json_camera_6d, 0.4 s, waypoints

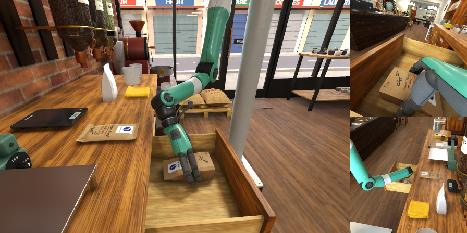R 63 184 622, 35 83 44, 8 44 -90, 115, tips 21 -10 153, 30 125 155, 5 126 155. Camera 1182, -1 -90 -44
{"arm": {"position": [0.063, 0.184, 0.622], "rotation": [0.934, -0.348, -0.085, 0.081, 0.437, -0.896], "gripper": 0.115, "thumb": [0.021, -0.010, 0.153], "index": [0.030, 0.125, 0.155], "middle": [0.005, 0.126, 0.155]}}

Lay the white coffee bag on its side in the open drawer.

{"arm": {"position": [0.019, 0.089, 0.554], "rotation": [0.976, -0.218, 0.016, 0.115, 0.448, -0.886], "gripper": 0.119, "thumb": [0.021, -0.014, 0.152], "index": [0.030, 0.130, 0.154], "middle": [0.005, 0.131, 0.155]}}
